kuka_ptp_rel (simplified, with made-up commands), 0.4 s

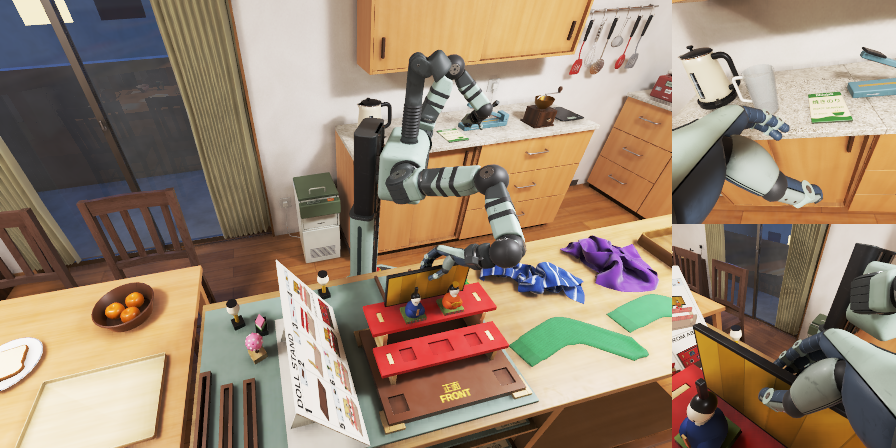R joints 117 12 -66 81 56 -98 113, 202 -562 263, -54 -35 -77, -63 77 9, 22, tips 13 22 104, 17 57 105, 3 56 106, -11 57 102. L joints 168 7 -12 131 62 -21 115, 304 498 261, 35 53 -77, 83 -55 0, 66, tips 13 0 105, 20 -78 105, 5 -79 105, -9 -34 55. Torso joints 671. Base. Camera 189 -1243 942, -27 74 -62, 95 31 -3

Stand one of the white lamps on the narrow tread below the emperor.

R: PTP_REL {A1 -2.59, A2 -3.05, A3 -7.02, A4 -1.13, A5 -5.35, A6 -5.57, A7 -1.50}
R: GRIP(29.9)
R: SET_thumb({thumb_x 0.0, thumb_y -3.1, thumb_z -0.5})
R: SET_index({index_x 0.0, index_y 3.8, index_z 0.0})
R: SET_middle({middle_x 0.0, middle_y 5.1, middle_z 0.4})
R: SET_ring({ring_x 0.0, ring_y 3.9, ring_z 0.0})
L: PTP_REL {A1 -0.05, A2 0.00, A3 0.00, A4 -0.05, A5 0.00, A6 -0.01, A7 -0.01}
L: GRIP(66.3)
